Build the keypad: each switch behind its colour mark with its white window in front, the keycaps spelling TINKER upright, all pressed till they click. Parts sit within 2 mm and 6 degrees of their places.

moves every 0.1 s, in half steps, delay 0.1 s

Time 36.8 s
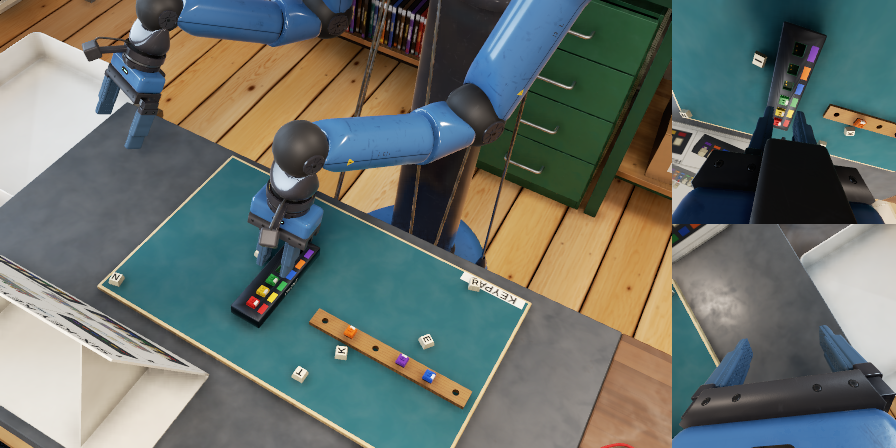C549 R419734499462589473437497578094e508704552 L492735429481598488590512457029e569697477

L549492469497432547500
L551500465508430537500
L551502465517430526500
L551502465523432521500
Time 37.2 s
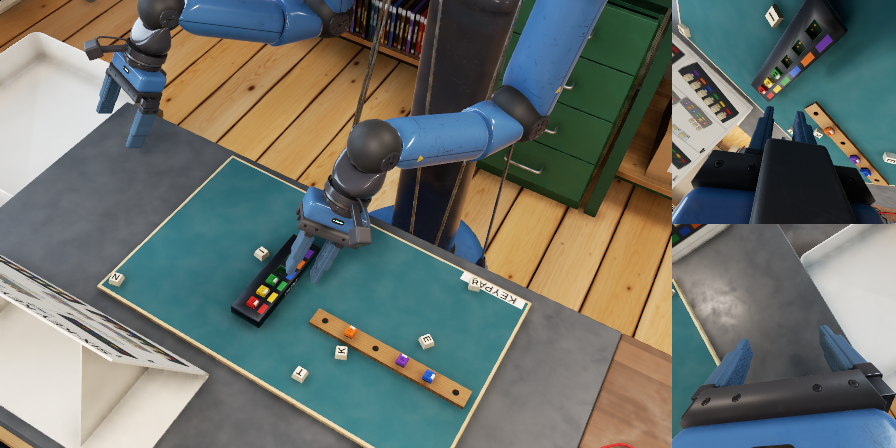C549 R419733499462588473437497578094e508704552 L503733423460586470590543502029e588703487

L550500467525432520500
L552500468524432522500
L552500468523432521500
L552500468523430521500
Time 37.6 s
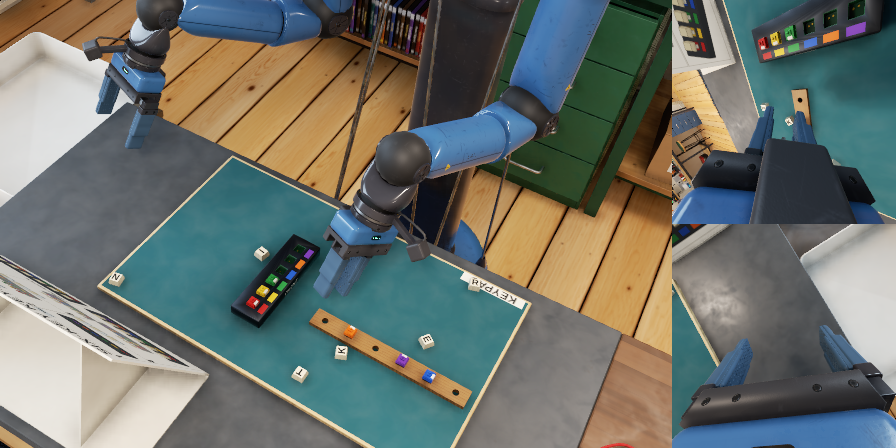C549 R419734499462589473437497578094e508704552 L514733415463586465568551553029e592703489

L552500468522430522500
L552500468521430524500
L550498467519430523500
L551498465519432523500
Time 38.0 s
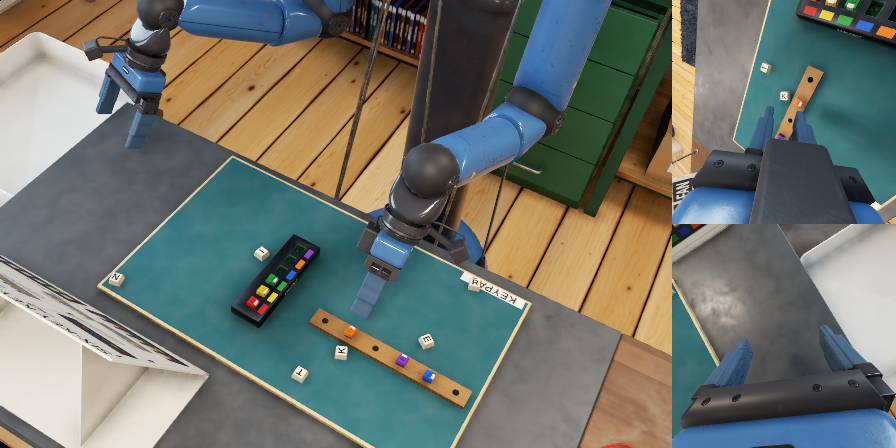C549 R419734499462589473437497578094e508704552 L525733408467586462521546586029e594703490

L553500466519432523500
L552500468522430522500
L550500467527428517500
L550502467541428506500
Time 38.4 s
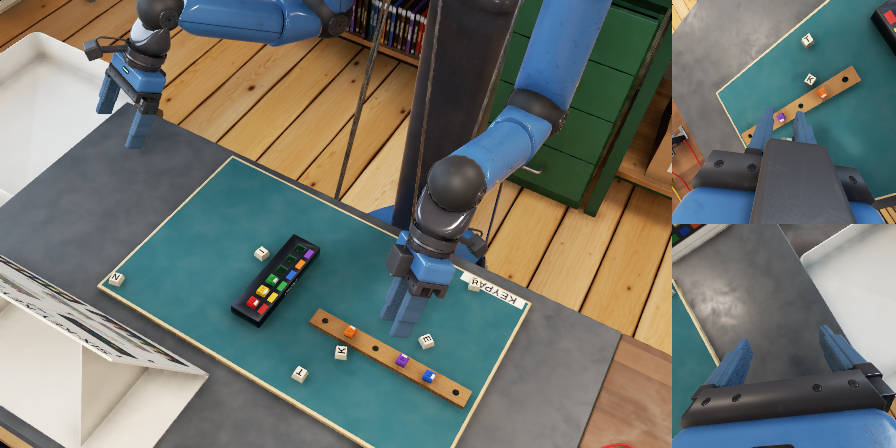C549 R419733499462589473437497578094e508704552 L537733400473587459466531589029e595703489

L549504469552428494500
L543512472555436486500
L532522477549448485500
L522530487533468487500
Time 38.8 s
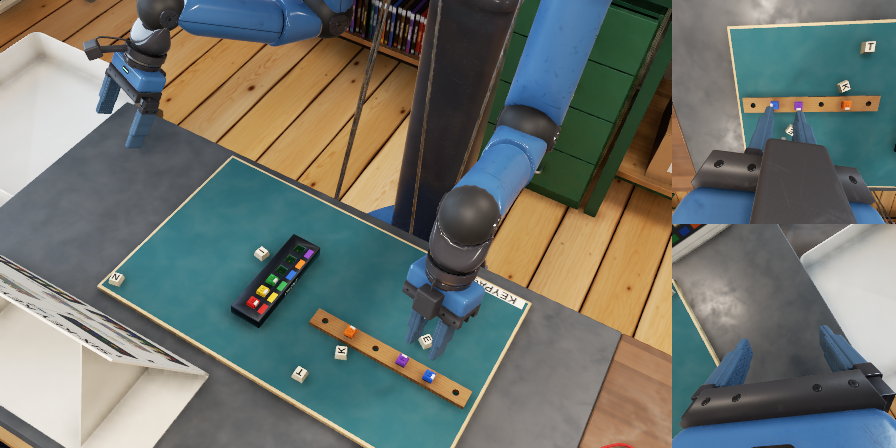C549 R419734499462589473437497578094e508704552 L547735394492598483424505564029e587700472

L513532494519484492500
L505528499508494495500
L502520501
L499510502
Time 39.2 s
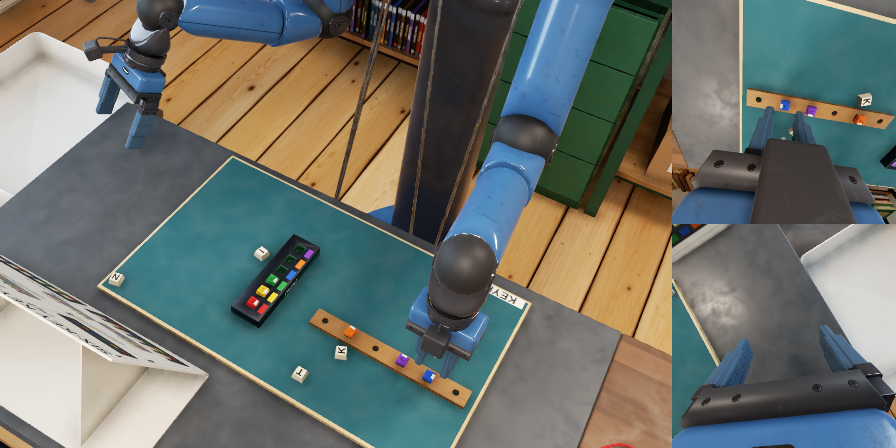C549 R419734499462589473437497578094e508704552 L550741391500600500414500551029e584696463

hold
L498500499
hold
L500502500
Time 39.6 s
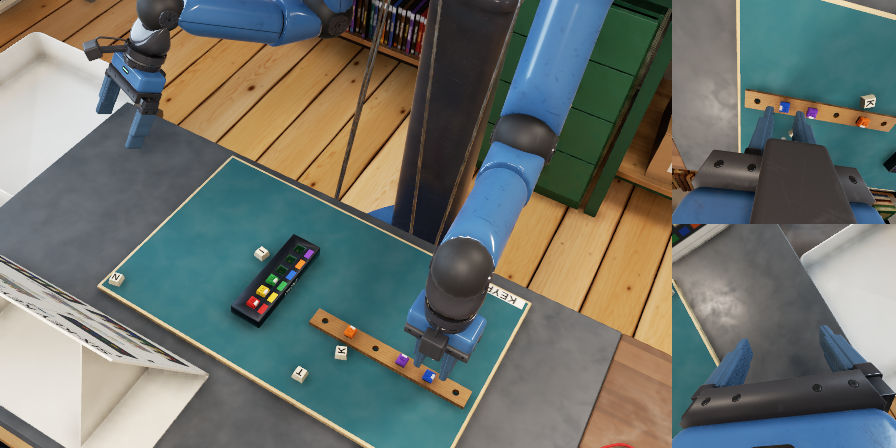C549 R419734499462589473437497578094e508704552 L550743392500600500414500551029e584697463

L498516499
L497528498
L497528498
L499520497
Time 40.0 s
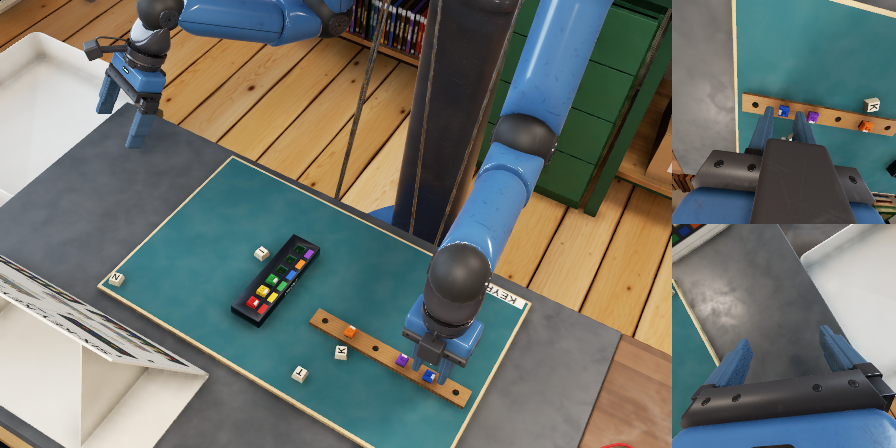C549 R419733499462589473437497578094e508704552 L550746391500600500414500551029e584696463

L500510500
hold
hold
L500498500500502500470
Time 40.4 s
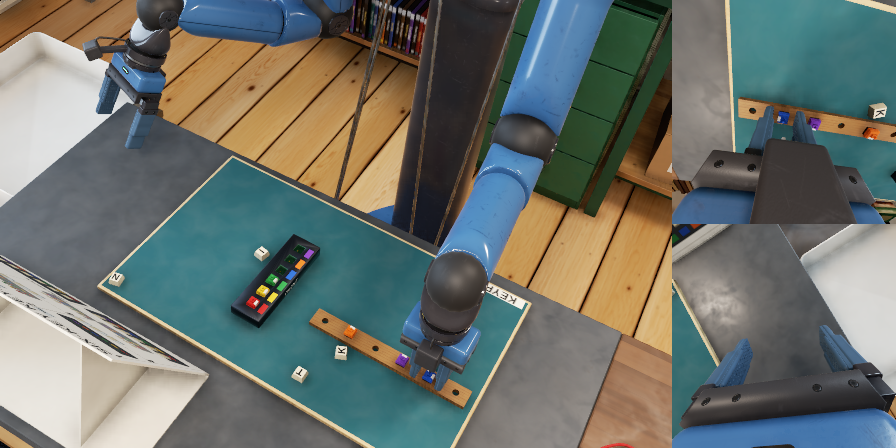C549 R419734499462589473437497578094e508704552 L550749391500600500414500551029e584697463

hold
hold
hold
hold
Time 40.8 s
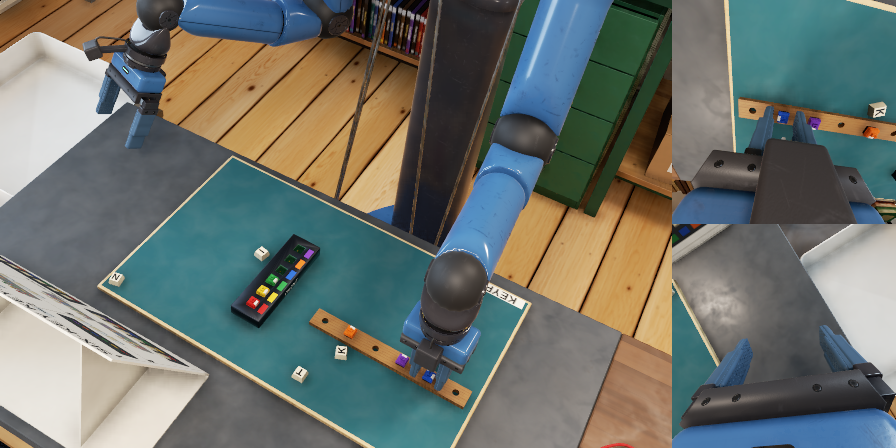C549 R419734499462589473437497578094e508704552 L550749391500600500415500552027e584697463

hold
hold
hold
L502484501
L500466500497500501500
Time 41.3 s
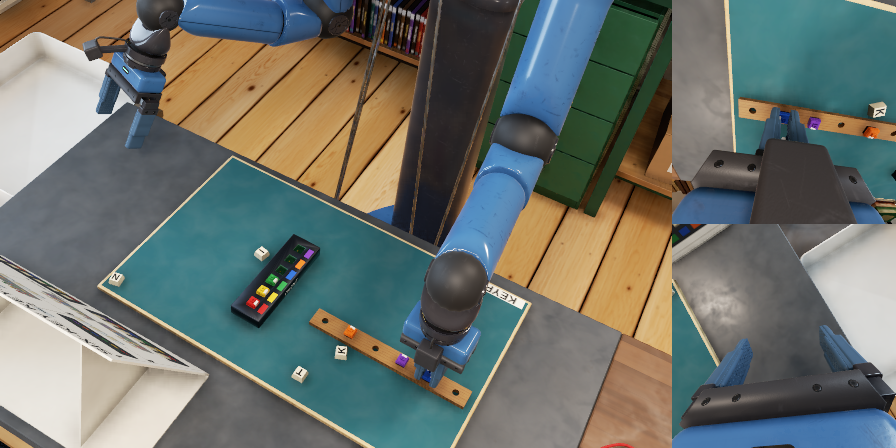C549 R419734499462589473437497578094e508704552 L550749391500600500415500552013e584696463

L494448506486500508500
L484438516475500515500
L462446533463500522500
L440458550455500529500
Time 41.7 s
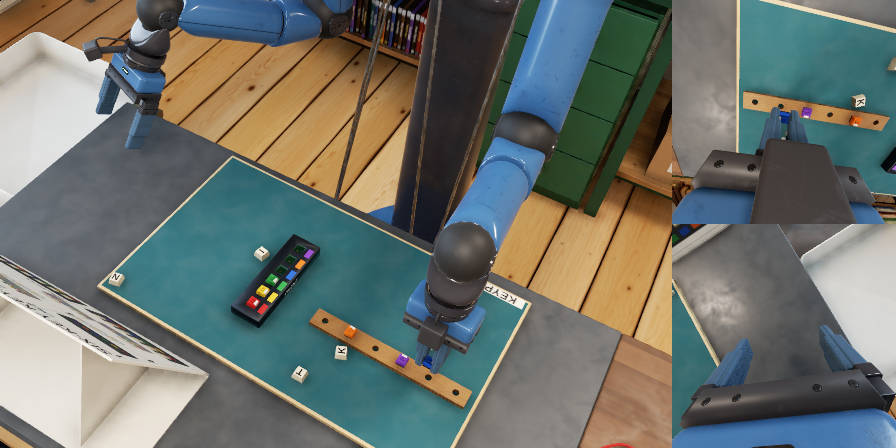C549 R419734499462589473437497578094e508704552 L548739392494599489415501552013e586699469

L421476565460502532500
L407492573471504532500
L400500577489504526500
L400502577504506516500
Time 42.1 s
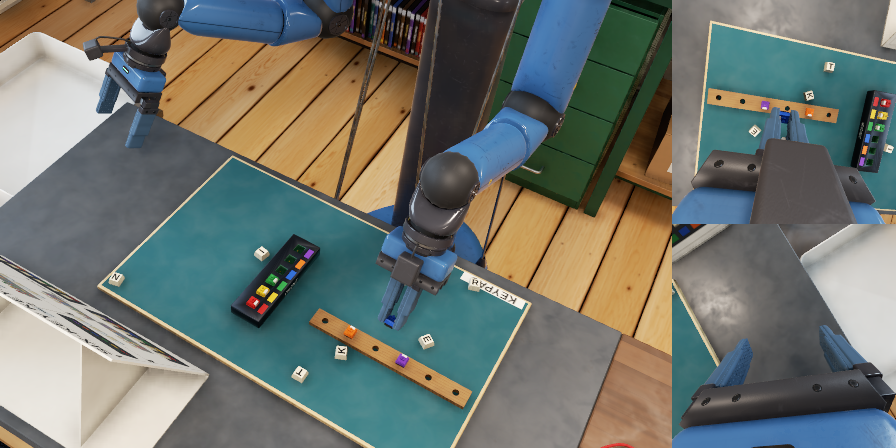C549 R419733499462588473437497578094e508704552 L532733406473589463415497553013e594703488

L400502577519506504500
L401502578530504490500
L403504575537502473500
L411504570542500462500
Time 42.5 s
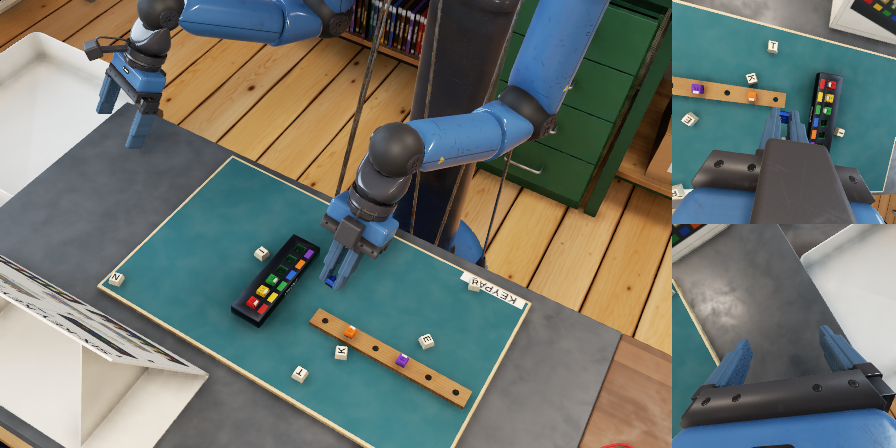C549 R419733499462588473437497578094e508704552 L510733423469591473417488555013e588703486

L429508555535500461500
L450518540525500466500
L475524522514500480500
L492526509507500492500
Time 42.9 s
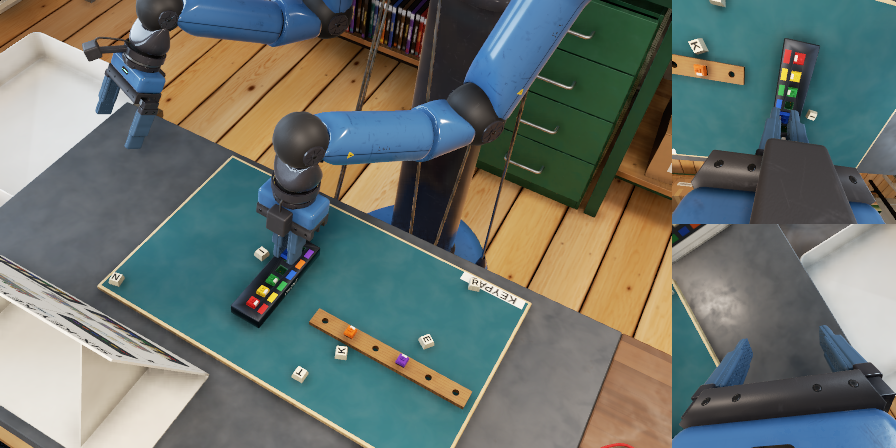C549 R419734499462589473437497578094e508704552 L495736435497600497415499553013e565695476

L501524503
L502518501
hold
L498502499
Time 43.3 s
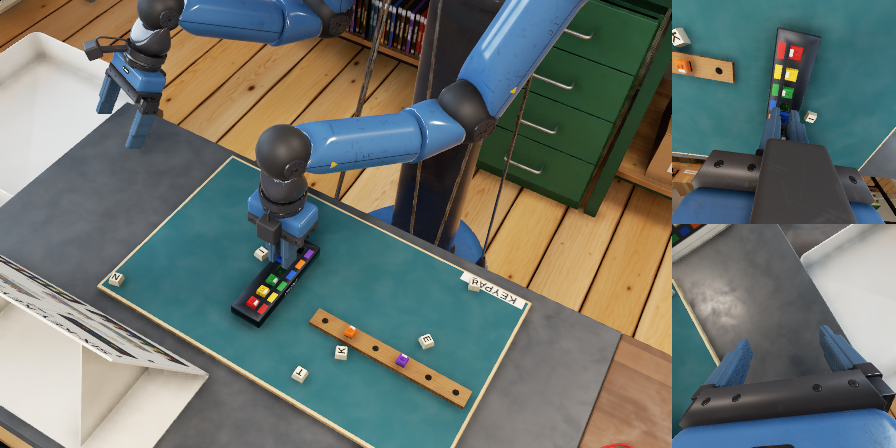C549 R419733499462588473437497578094e508704552 L494741436500600500415500553013e563694475

hold
hold
L501510498
L499520497
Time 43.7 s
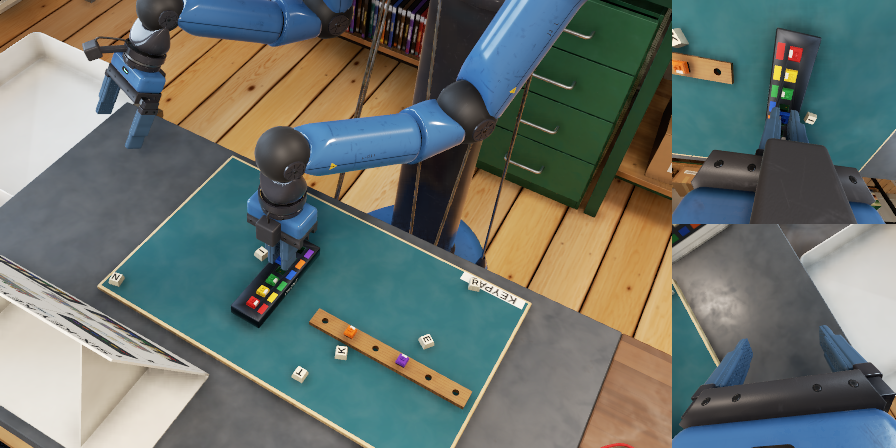C549 R419734499462589473437497578094e508704552 L494741436500600500415500553013e563694475

L498520499
L500514500
L500512500
L500512500
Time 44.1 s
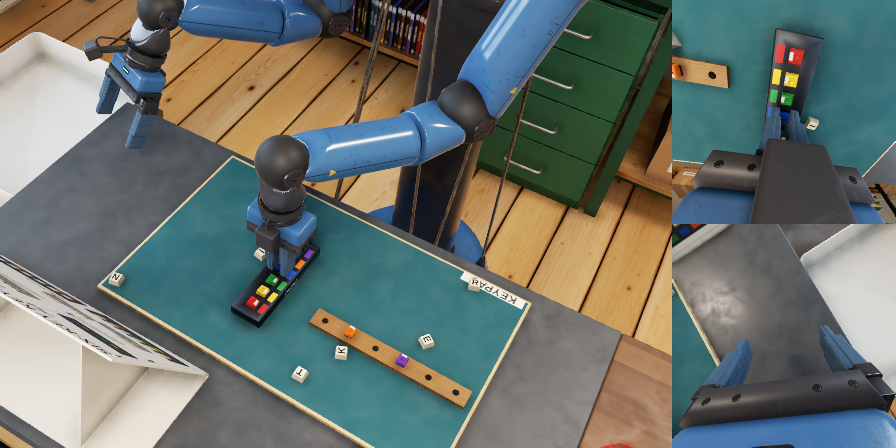C549 R419734499462589473437497578094e508704552 L493745436500600500415500553013e563694475

L500514500
L500518500
L500522500
hold
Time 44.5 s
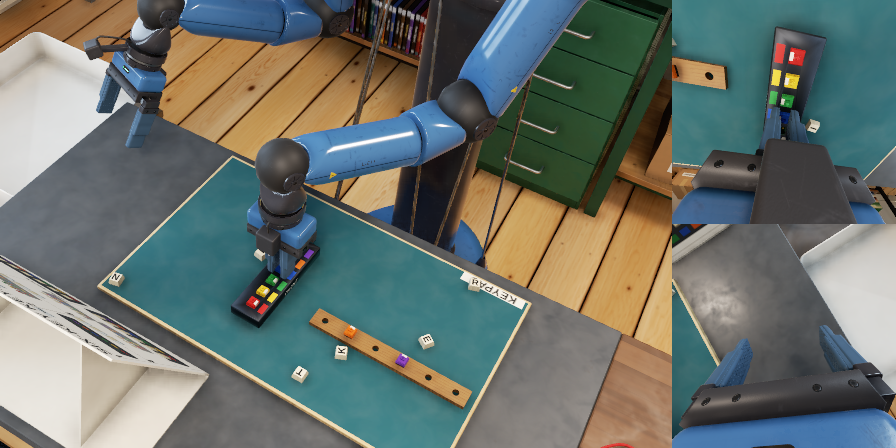C549 R419733499462588473437497578094e508704552 L493747436500600500415500553013e563694475

L500510500
L500498500
L500496500
L500494500
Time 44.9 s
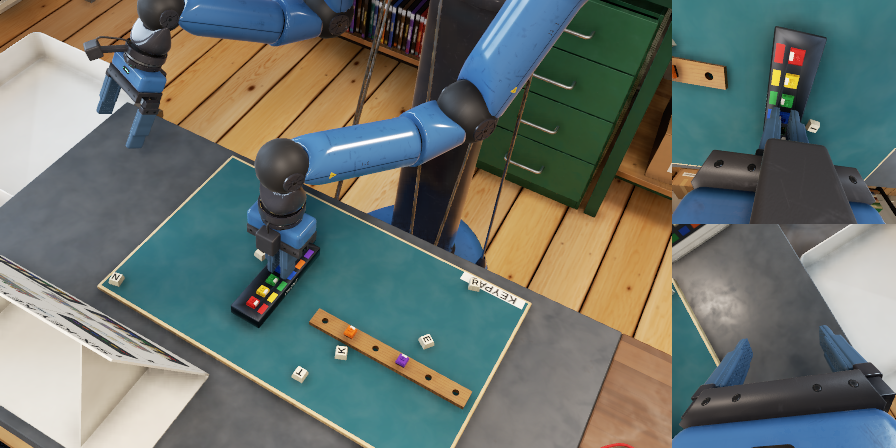C549 R419734499462589473437497578094e508704552 L493747436500600500415500553013e563694475

L500492500
hold
hold
hold
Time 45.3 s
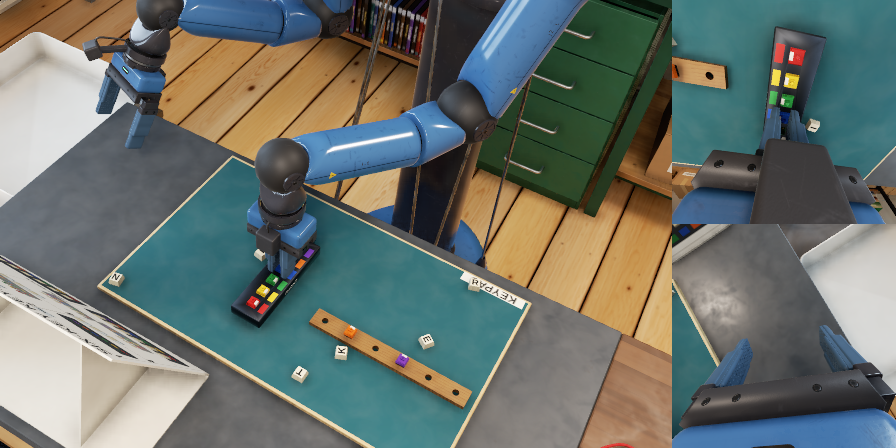C549 R419733499462589473437497578094e508704552 L494746436500600500415500553013e563694475

L500500500
L500502500499500502516
L500502500
hold
hold
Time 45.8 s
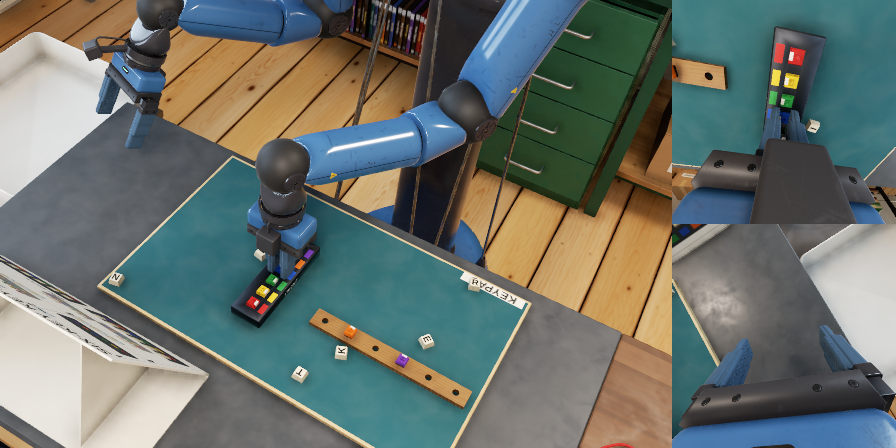C549 R419733499462588473437497578094e508704552 L493747436499600500415500553013e563694475

hold
hold
hold
hold
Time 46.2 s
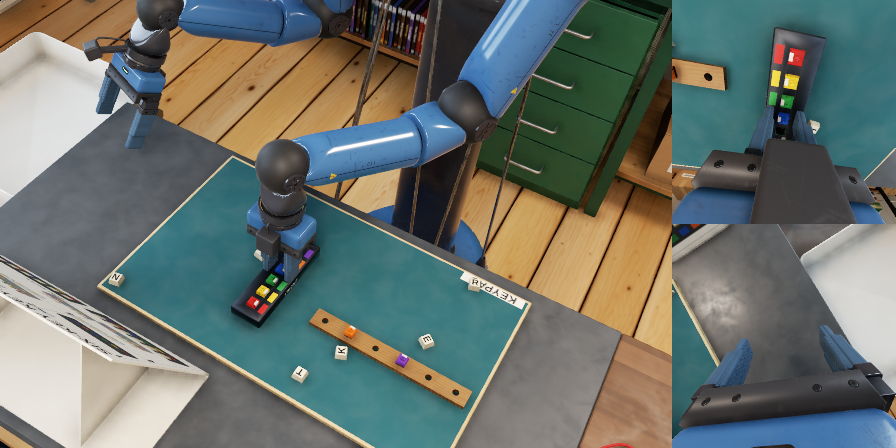C549 R419734499462589473437497578094e508704552 L493747436499600500415500553029e563694475

L502484501
L502470501499500502500
L502456497494504510500
L507446492486512520500
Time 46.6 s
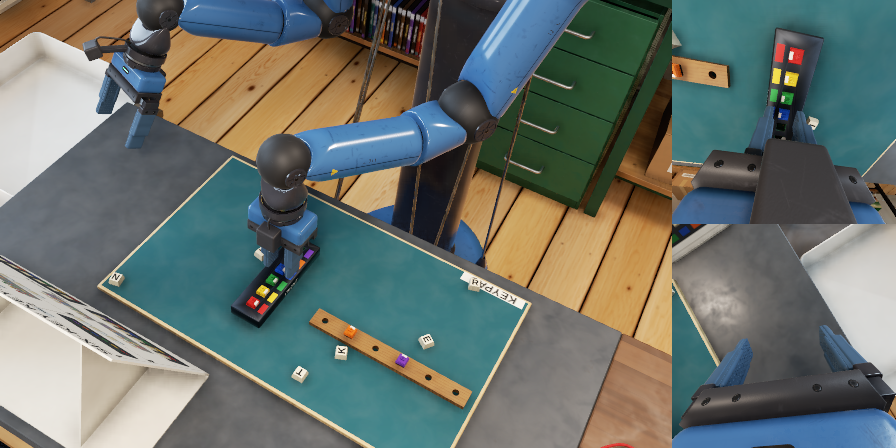C549 R419734499462589473437497578094e508704552 L494744436499600499415499553029e563694475

L519452484476528528500
L532466475468544530500
L540482465461558523500
L543494460458566512500
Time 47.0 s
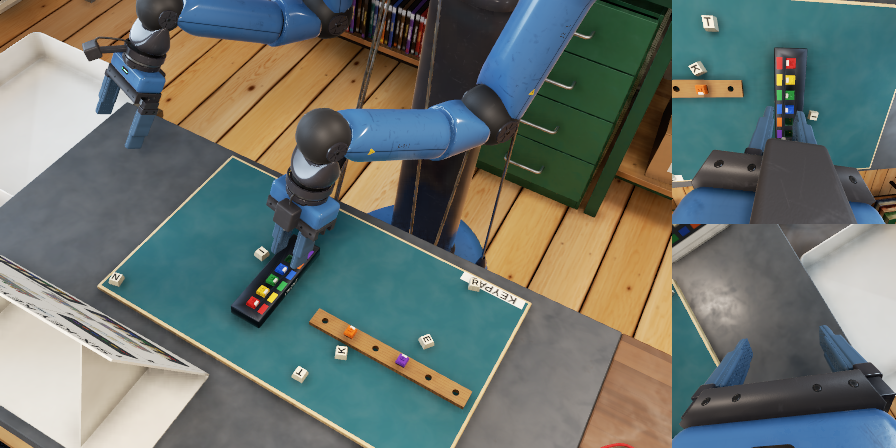C549 R419734499462589473437497578094e508704552 L497734432478597486428494569029e575699481

L544500459463568496500
L545502457470566484500
L545502457475566476500
L545500460482566468500
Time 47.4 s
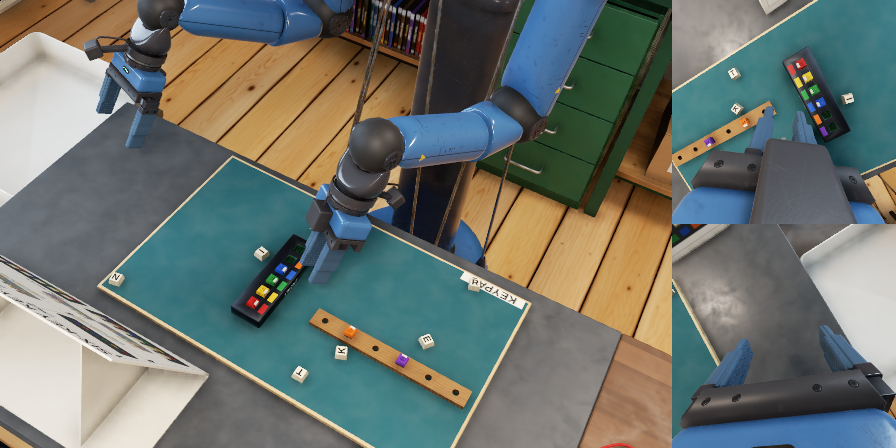C549 R419733499462588473437497578094e508704552 L507733423467591475472516595029e586702485

L545500460496566460500
L544502459509566454500
L538512464517560456500
L529524471522548464500
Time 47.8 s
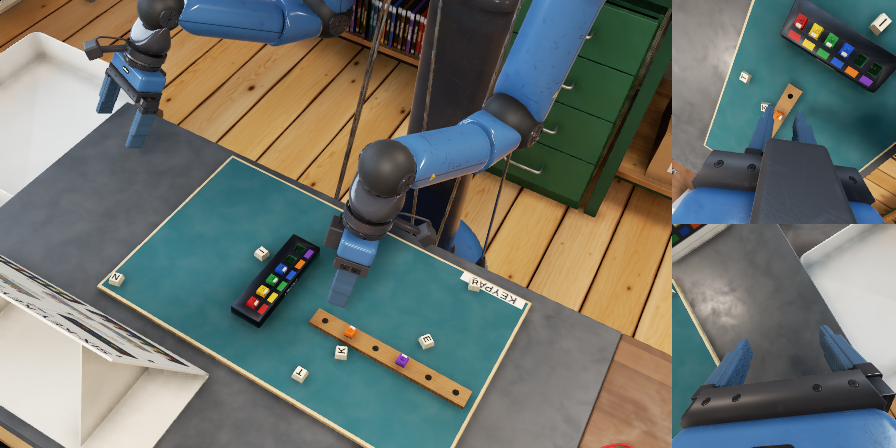C549 R419733499462588473437497578094e508704552 L517733414483597484527520594029e581700477

L520532482519530476500
L510534492512516488500
L505528499
L502520501
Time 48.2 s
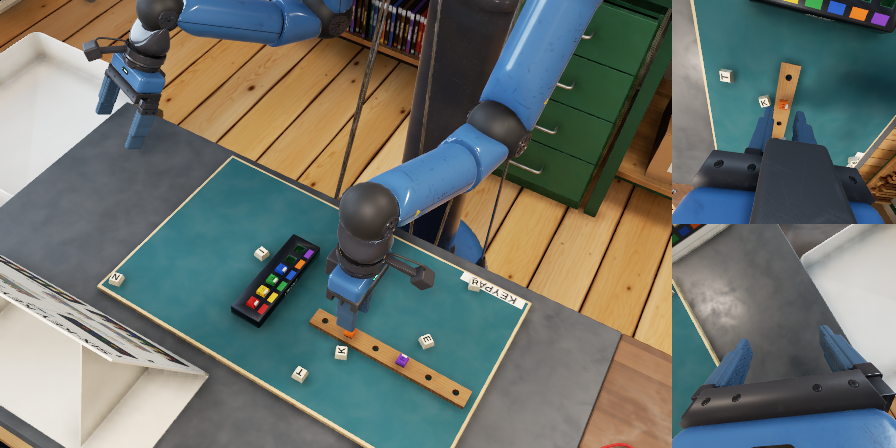C549 R419734499462589473437497578094e508704552 L521740409499600500553501585029e574696468

L499510502498500499500
L499504502
L500500500
hold
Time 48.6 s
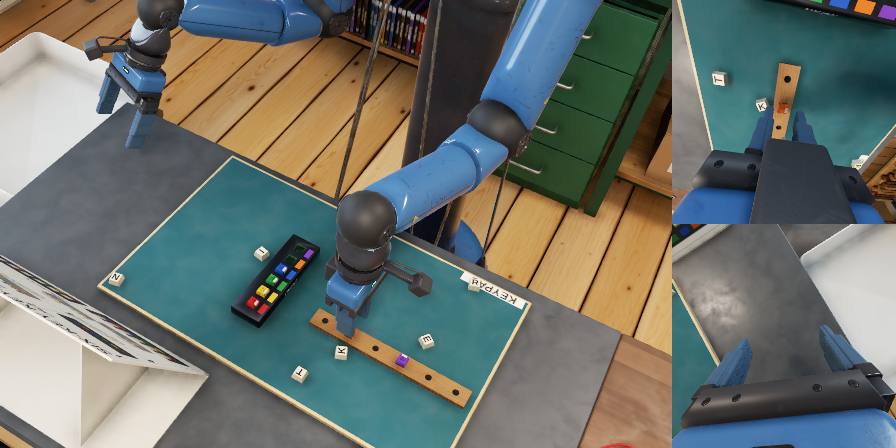C549 R419733499462589473437497578094e508704552 L521743409500600499553500585029e574696468

hold
hold
L498516499500498500500
L498530496
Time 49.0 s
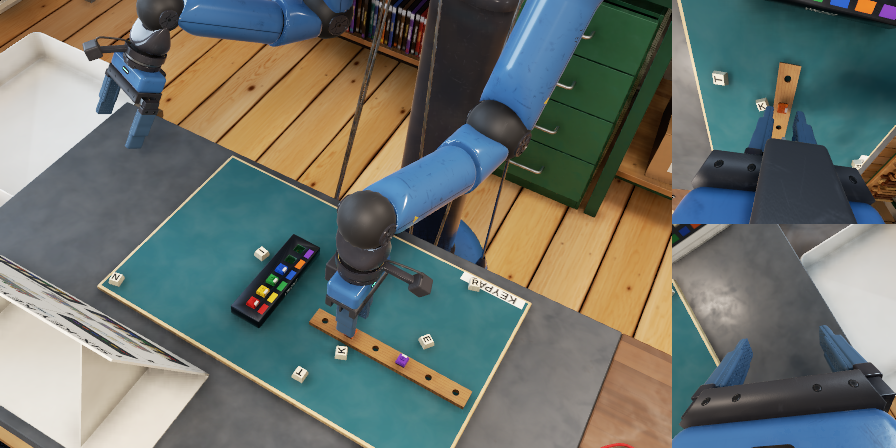C549 R419733499462589473437497578094e508704552 L521743409500600499553501585029e574696468

L499528497
L500520500
L500510500
L500502500
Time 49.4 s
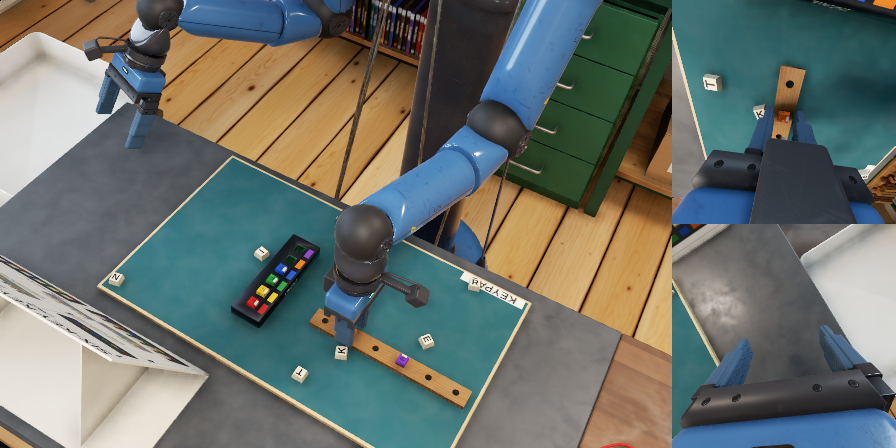C549 R419734499462589473437497578094e508704552 L521749409500600500552500585029e574696468

hold
L500500500500500500470
hold
hold
hold
